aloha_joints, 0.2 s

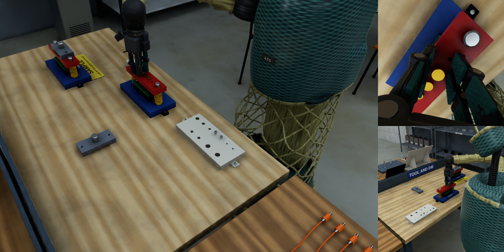R joints 104 71 83 126 -83 -93 128, 575 -330 944, 0 -1 -100, -95 -30 0, 26. Torso joints 558. Base. Camera 1162 624 1632, -50 -56 -67, -75 66 1
[1.807, 1.233, 1.457, 2.200, -1.452, -1.622, 2.234, 0.23, 0.558, 0.000, 0.000, 0.000]

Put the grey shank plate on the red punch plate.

[1.828, 1.224, 1.463, 2.191, -1.430, -1.639, 2.236, 0.23, 0.559, 0.000, 0.000, 0.000]
